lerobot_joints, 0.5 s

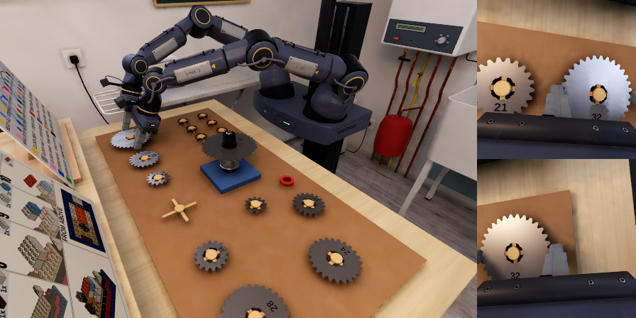R joints 7 63 15 51 -34 46 14, 735 -197 31, 39 12 -91, 0 -99 -13, 0. L joints -22 79 -5 32 -18 52 28, 735 -47 32, 39 -12 -91, 1 -99 13, 0. Torso joints 508. Base. Camera 876 753 482, -46 -69 -56, -83 56 0
{"right_j1.pos": 7.5, "right_j2.pos": 62.9, "right_j3.pos": 15.4, "right_j4.pos": 51.4, "right_j5.pos": -33.8, "right_j6.pos": 46.5, "right_j7.pos": 13.8, "right_grip.pos": 0, "left_j1.pos": -21.8, "left_j2.pos": 79.5, "left_j3.pos": -5.5, "left_j4.pos": 31.7, "left_j5.pos": -17.9, "left_j6.pos": 52.4, "left_j7.pos": 28.2, "left_grip.pos": 0, "t1.pos": 508.3, "forward.pos": 0.0, "left.pos": 0.0, "turn_left.pos": 0.0}

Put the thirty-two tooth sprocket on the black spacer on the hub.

{"right_j1.pos": 6.3, "right_j2.pos": 61.1, "right_j3.pos": 15.5, "right_j4.pos": 52.6, "right_j5.pos": -33.4, "right_j6.pos": 47.3, "right_j7.pos": 14.6, "right_grip.pos": 0, "left_j1.pos": -22.8, "left_j2.pos": 77.3, "left_j3.pos": -5.5, "left_j4.pos": 33.5, "left_j5.pos": -17.6, "left_j6.pos": 52.7, "left_j7.pos": 28.9, "left_grip.pos": 0, "t1.pos": 508.4, "forward.pos": 0.0, "left.pos": -0.2, "turn_left.pos": 0.0}
